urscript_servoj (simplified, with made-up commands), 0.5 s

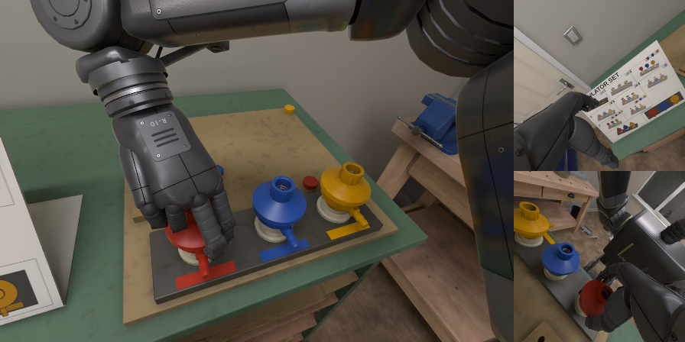R joints 147 9 -118 88 -21 104 47, 386 -50 95, 1 -4 -100, -96 -29 0, 68, tips 13 5 124, 24 87 126, 6 88 125, -10 43 56, -22 41 51. L joints 36 123 31 93 122 -99 19, 329 402 332, 0 0 -100, -100 0 0, 96, tips 15 12 123, 21 -106 124, 4 -106 125, -13 -107 122, -28 -104 102. Torso joints 129. Base. Head -22 30. Camera 205 -31 344, 66 -32 -68, -36 -93 10
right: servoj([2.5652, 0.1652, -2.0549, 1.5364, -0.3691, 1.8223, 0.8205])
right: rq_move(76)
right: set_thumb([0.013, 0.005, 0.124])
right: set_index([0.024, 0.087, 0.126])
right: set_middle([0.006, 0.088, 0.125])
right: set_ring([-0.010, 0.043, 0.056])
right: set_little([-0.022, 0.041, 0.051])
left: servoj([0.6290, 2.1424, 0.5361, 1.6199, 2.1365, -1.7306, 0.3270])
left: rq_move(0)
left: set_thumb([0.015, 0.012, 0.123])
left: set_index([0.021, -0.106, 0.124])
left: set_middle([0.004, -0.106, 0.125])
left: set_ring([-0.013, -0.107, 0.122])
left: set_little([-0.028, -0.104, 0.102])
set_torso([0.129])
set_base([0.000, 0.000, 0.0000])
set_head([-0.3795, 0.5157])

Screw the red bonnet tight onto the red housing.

right: servoj([2.5580, 0.1696, -2.0412, 1.5387, -0.3746, 1.8226, 0.7983])
right: rq_move(43)
right: set_thumb([0.014, -0.003, 0.124])
right: set_index([0.024, 0.094, 0.126])
right: set_middle([0.006, 0.095, 0.125])
right: set_ring([-0.010, 0.042, 0.058])
right: set_little([-0.022, 0.040, 0.053])
left: servoj([0.6292, 2.1409, 0.5353, 1.6193, 2.1355, -1.7308, 0.3258])
set_head([-0.3769, 0.5158])
